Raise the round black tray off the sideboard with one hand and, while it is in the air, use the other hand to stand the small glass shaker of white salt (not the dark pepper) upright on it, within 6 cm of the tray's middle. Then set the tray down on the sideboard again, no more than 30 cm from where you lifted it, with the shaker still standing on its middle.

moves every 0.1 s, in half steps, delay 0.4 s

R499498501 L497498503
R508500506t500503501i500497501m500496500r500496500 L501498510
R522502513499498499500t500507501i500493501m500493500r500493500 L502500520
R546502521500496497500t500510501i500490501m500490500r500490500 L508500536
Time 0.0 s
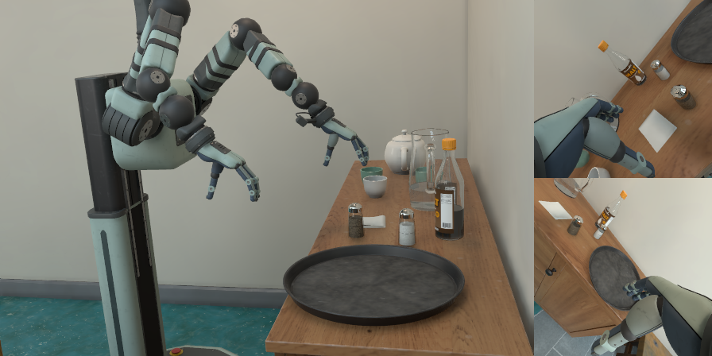C514 R476579541501600500597499475081t513490603i518589604m503590605r489590602e445484589 L543585623500600500403500524081t513510603i518411604m503411605r489410602e483499677

R571504528499492496500t500506500i500495500m500495500r500495500 L513498553
R586508533499492496500t500504500i500496500m500495500r500495500 L513498553
R591510536499492496500t500503500i500499500m500499500 L508498539
R591510536499490496500t500510501i500494501m500496500 L504498523
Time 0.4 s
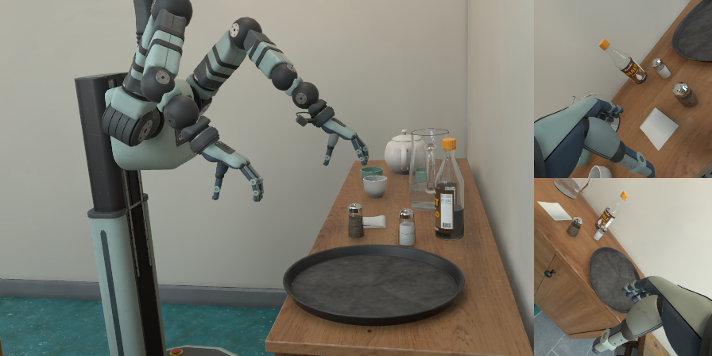C514 R479580543501600500597499476077t513494604i518584606m503585605r490585602e446484590 L544585626500600500403500524081t513510603i518411604m503411605r489410602e483499679

R592508534499490493500t500501500i500501500m500499500 L500498508
R593508535499492493500t500507500i500497500m500497500
R591510536500492494500t500496499i500501499m500499500
R593510538499490496500m500499500
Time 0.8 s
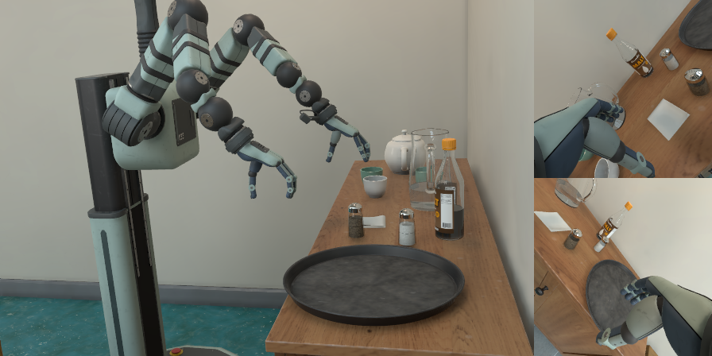C514 R501582551504600500599496484064t513502605i518578606m503579605r490578602e456489596 L546585635500600500403500524081t513510603i518411604m503411605r489410602e485496686

R593508535497490494500m500501500e537538515
R591508536497492494500t500498500
R591510536499492493500
R589510533499492493500
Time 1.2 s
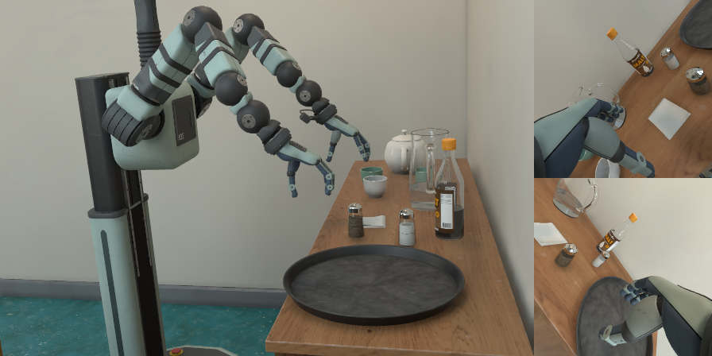C514 R521584558508600500599492490061t513503604i518577605m503577605r490578602e463495599 L546585635500600500403500524081t513510603i518411604m503411605r489410602e485496686

R585512532500492494500
R582514532499492496500
R582516532499492496500
R579516531500492494500
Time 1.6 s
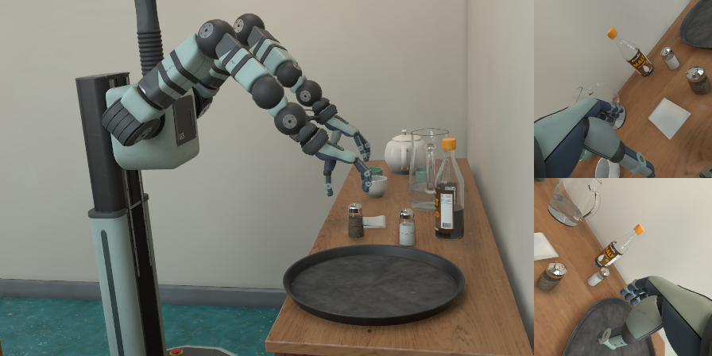C514 R542587566512599500599488497064t512501604i518577605m503578605r490578602e470503601 L546585636500600500403500524081t513510603i518411604m503411605r489410602e485496686

R575516530500492494500
R562514525499494496500
R543508518499496496500
R521502511
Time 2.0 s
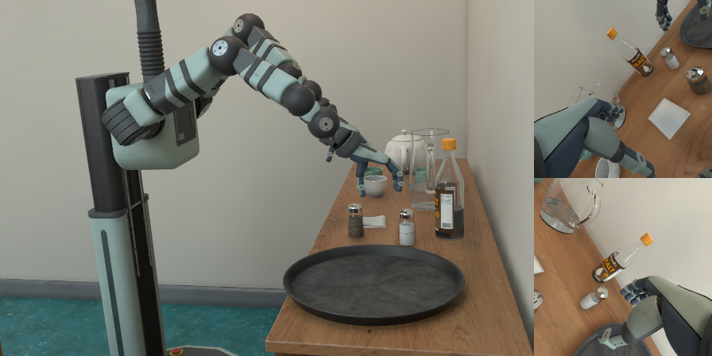C514 R560590572515599501599485503064t513501604i518577605m503578605r490578602e476514598 L546585635500600500403500524081t513510603i518411604m503411605r489410602e484496686

R505498506
R499498501
hold
hold
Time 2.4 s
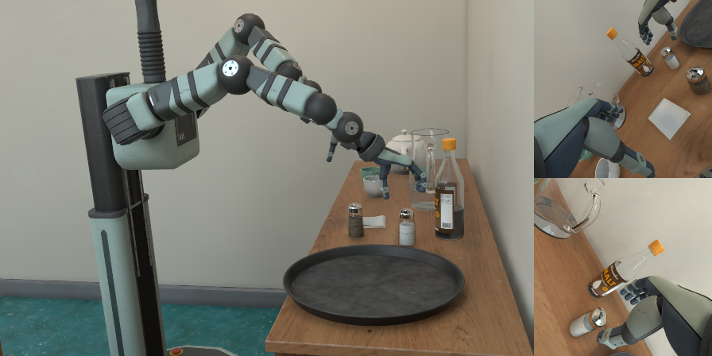C514 R571593576517599501598483506064t513501604i518577605m503578605r490578602e478522596 L546585635500600500403500524081t513510603i518411604m503411605r489410602e484496686

hold
R497498503
R496496504 L497498503
hold
hold
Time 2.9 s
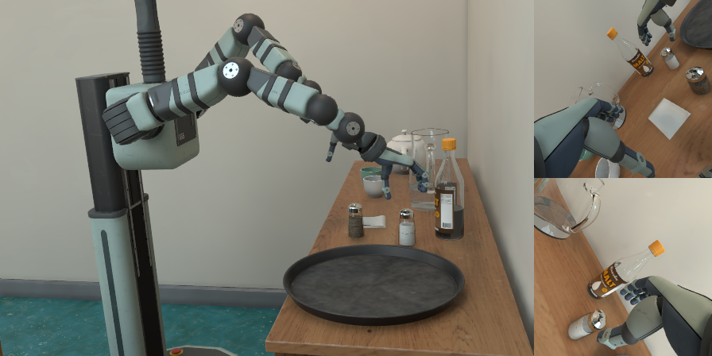C514 R571593576517598501598483506064t513501604i518577605m503578605r490578602e479523595 L546585635500600500403500524081t513510603i518411604m503411605r489410602e484496686

L497498503
hold
R497500503
R497506503
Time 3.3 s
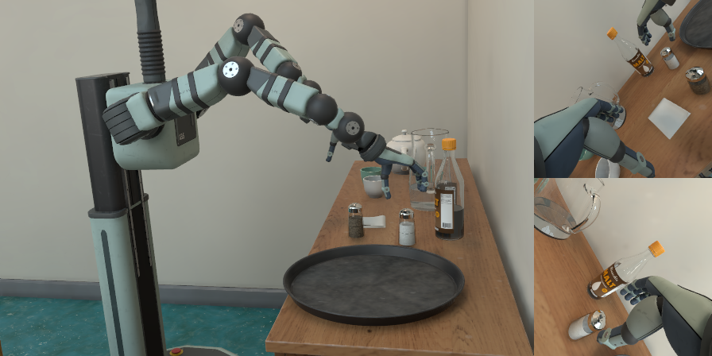C514 R571593576517598501598483506064t513501604i518577605m503578605r490578602e479523596 L546585636500600500403500524081t513510603i518411604m503411605r489410602e484496686

R497516503
R497532503
R497544503
R499544501
R497540503
R497534503
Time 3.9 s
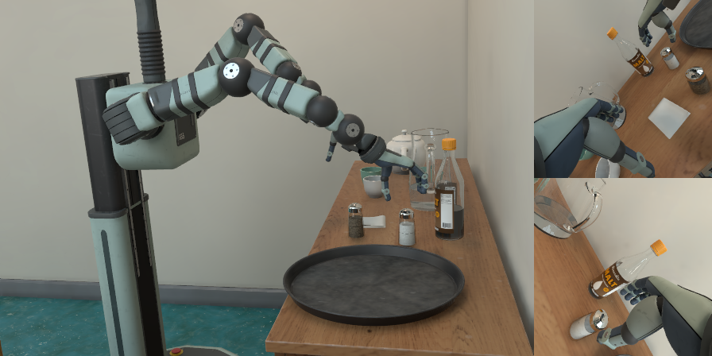C514 R571595576517598501598483506064t513501604i518577605m503578605r490578602e479525595 L546585636500600500403500524081t513510603i518411604m503411605r489410602e484496686

R497528503
R497522503
R497520503
R497516503
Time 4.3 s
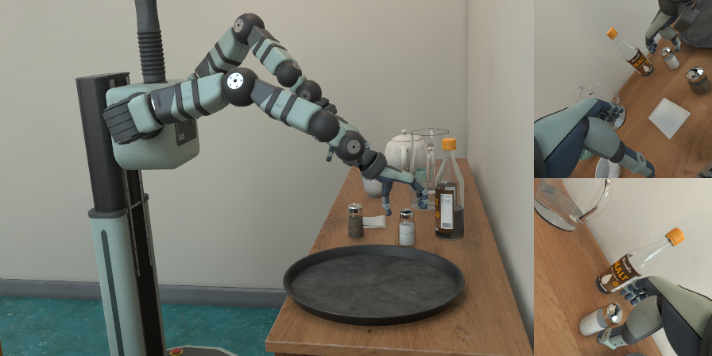C514 R571605576517598501598483506064t513501604i518577605m503578605r490578602e481531595 L546585636500600500403500524081t513510603i518411604m503411605r489410602e484496686

R497510500
hold
R497498503
hold
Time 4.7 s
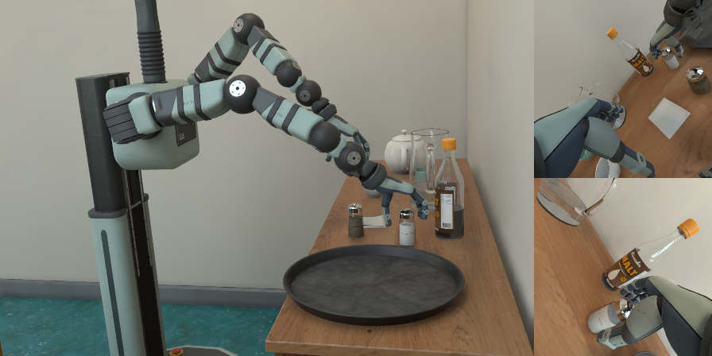C514 R571610577517598501598483506064t513501604i518577605m503578605r490578602e481534594 L546585636500600500403500524081t513510603i518411604m503411605r489410602e484496686

hold
Rt500503500i500497500m500498500r500498500
Rt500506500i500494500m500495500r500495500
Ri500494500
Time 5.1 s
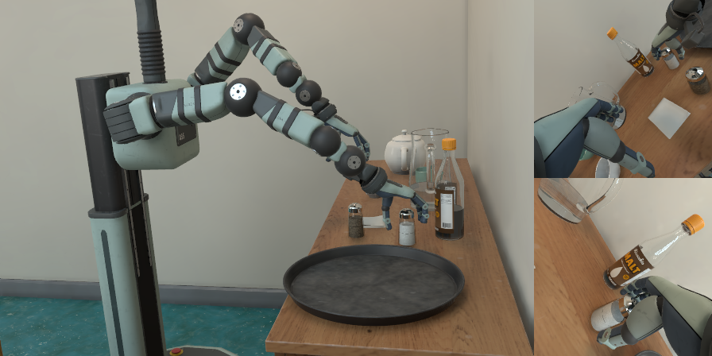C514 R571611576517598501598483506064t513501604i518577605m503578605r490578602e481535594 L546585636500600500403500524081t513510603i518411604m503411605r489410602e484496686

Rt500505500i500494500m500495500r500495500
Rt500505500i500494500m500495500r500495500
Rt500505500i500494500m500495500r500495500
Rt500505500i500495500m500495500r500495500
Rt500505500i500495500m500495500r500495500
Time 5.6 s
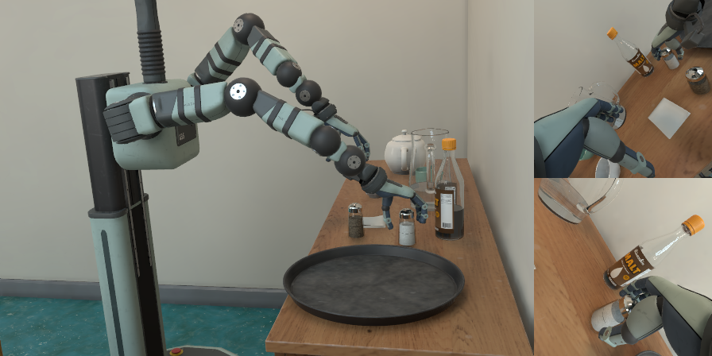C514 R571611576517598501598483506055t513505604i518572605m503574605r490574602e481535594 L546585636500600500403500524081t513510603i518411604m503411605r489410602e484496686

Rt500504500i500495500m500495500r500495500
Rt500504500i500496500m500495500r500495500
Rt500504500i500496500m500495500r500495500
Rt500504500i500496500m500495500r500495500
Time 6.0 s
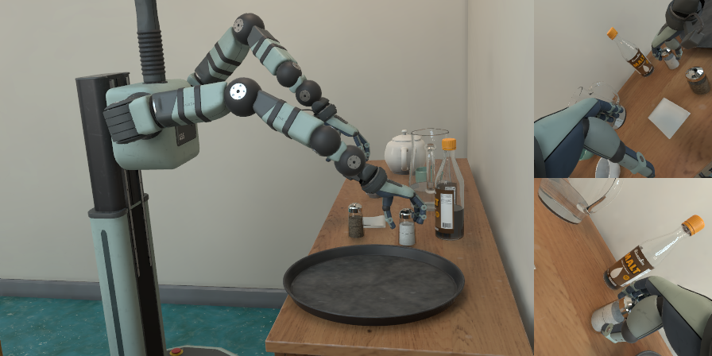C514 R571611577517598501598483506043t513511604i518565605m503568605r490568602e481535594 L546585636500600500403500524081t513510603i518411604m503411605r489410602e484496686

Rt500504500i500496500m500499500r500495500
Rt500501500i500499500r500494500
Rt500509499i500497499m500497499r500496500
Rt501515496i500493498m500495498
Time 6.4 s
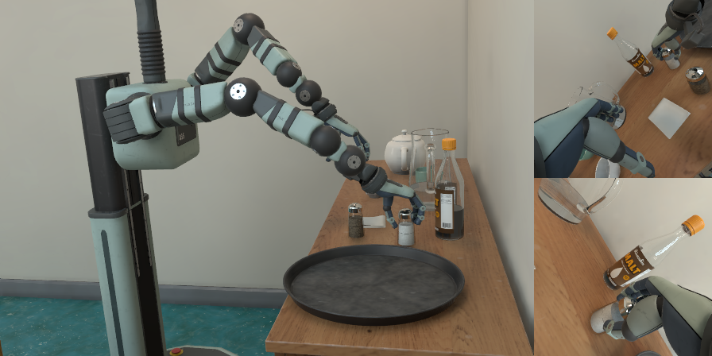C514 R571611577517598501598483506033t513515604i518560605m504562605r490562602e481535594 L546585636500600500403500524081t513510603i518411604m503411605r489410602e484496686

Rt502519496i500491498m500493498
Rt502517496
Rt501517496i499489498m500492498r500498500
hold
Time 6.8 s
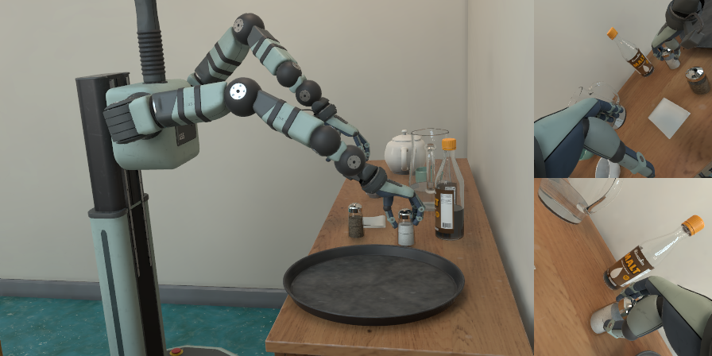C514 R571611577517598501598483506032t513516605i518559605m503562606r490556602e481535594 L546585636500600500403500524081t513510603i518411604m503411605r489410602e484496686

hold
Rr500497499
hold
hold
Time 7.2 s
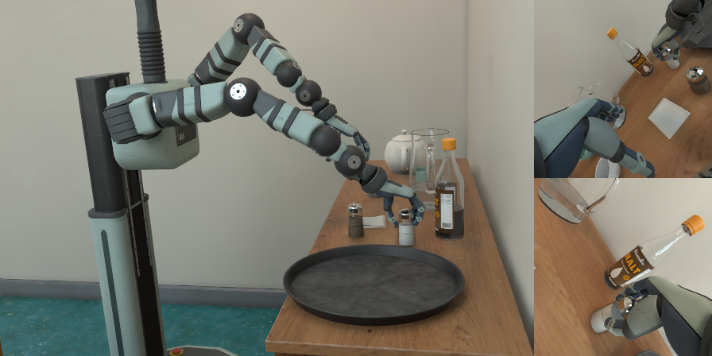C514 R571611577517598501598483506029t513518604i518559605m503562605r490556602e481535594 L546585636500600500403500524081t513510603i518411604m503411605r489410602e484496686

hold
hold
hold
hold
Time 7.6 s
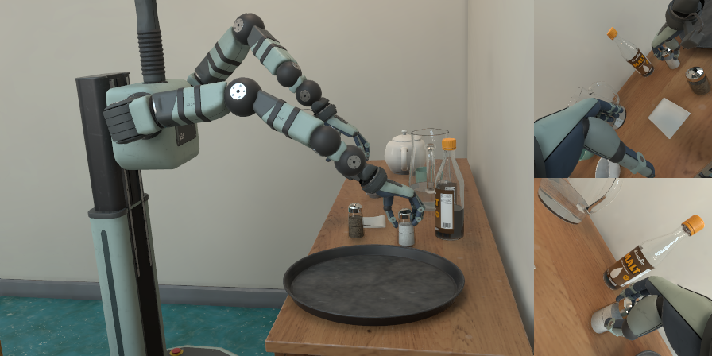C514 R571611576517598501598483506029t513518604i517558605m503561605r489554602e481535594 L546585636500600500403500524081t513510603i518411604m503411605r489410602e484496686

hold
R497494503
R497490505500498500500
R496480514
R494472527499496499500
R492474548499492499500t500518495i500490497
R489484566500488500500
R487492576500486500500
